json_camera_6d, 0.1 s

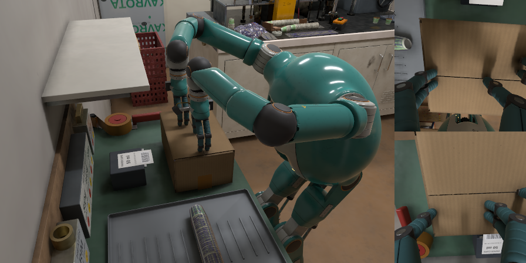R -63 -62 1120, 0 84 54, 25 53 -81, 89, tips 0 -53 146, 12 53 147, -12 53 147. L 7 21 994, 1 83 55, -25 -53 81, 84, tips 0 51 145, 12 -50 147, -12 -50 147. Base. Camera 727, 0 -83 -56
{"right": {"position": [-0.063, -0.062, 1.120], "rotation": [0.967, -0.141, 0.212, 0.255, 0.526, -0.812], "gripper": 0.089, "thumb": [0.000, -0.053, 0.146], "index": [0.012, 0.053, 0.147], "middle": [-0.012, 0.053, 0.147]}, "left": {"position": [0.007, 0.021, 0.994], "rotation": [-0.969, 0.143, -0.204, -0.249, -0.531, 0.810], "gripper": 0.084, "thumb": [0.000, 0.051, 0.145], "index": [0.012, -0.050, 0.147], "middle": [-0.012, -0.050, 0.147]}, "base": [0.000, 0.000, 0.000]}

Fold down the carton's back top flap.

{"right": {"position": [-0.065, -0.053, 1.126], "rotation": [0.967, -0.148, 0.209, 0.256, 0.552, -0.793], "gripper": 0.087, "thumb": [0.000, -0.052, 0.146], "index": [0.012, 0.052, 0.148], "middle": [-0.012, 0.053, 0.148]}, "left": {"position": [0.006, 0.026, 0.997], "rotation": [-0.968, 0.144, -0.203, -0.249, -0.533, 0.809], "gripper": 0.083, "thumb": [0.000, 0.051, 0.145], "index": [0.012, -0.050, 0.147], "middle": [-0.012, -0.050, 0.147]}, "base": [0.000, 0.000, 0.000]}
